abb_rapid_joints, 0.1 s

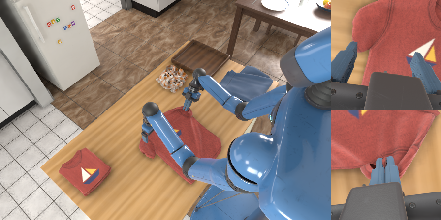R joints 8 22 81 31 -105 -91, 559 -170 61, -1 51 -86, 100 1 -1, 5. L joints -12 26 90 -1 -112 12, 573 113 114, 5 0 -100, 1 -100 0, 92. Torso joints 703. Base. Camera 74 557 1213, 40 -45 -80, -77 -64 -2
T_ROB_R: MoveAbsJ [8.0,21.6,80.5,31.5,-105.1,-91.0], vmax, fine, tool0;
T_ROB_R: g_MoveTo 4.9;
T_ROB_L: MoveAbsJ [-11.9,25.5,89.6,-0.5,-112.5,12.1], vmax, fine, tool0;
T_ROB_L: g_MoveTo 91.9;
Set_torso [703.2];
Set_base [0.0,0.0,0.0];

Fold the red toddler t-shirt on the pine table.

T_ROB_R: MoveAbsJ [11.9,22.6,75.1,36.6,-103.9,-95.4], vmax, fine, tool0;
T_ROB_R: g_MoveTo 2.6;
Set_base [0.2,-0.1,0.0];
